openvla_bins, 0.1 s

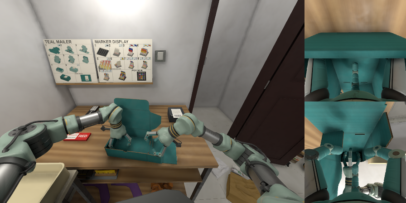R -6 235 554, -67 58 45, -48 12 -87, 53, tips 0 -41 133, 27 16 133, -27 16 132. L -193 260 630, 1 87 50, -37 -46 81, 72, tips 0 44 147, 38 -23 146, -38 -22 147. Base. Head -12 30. Camera 560, 0 -86 -51

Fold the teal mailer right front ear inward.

125 139 123 127 130 130 87 128 128 128 128 128 128 128 128 128 128 128 128 128 128 128 133 128 128 128 128 128 128 128 128 128 128 128 128 128 128
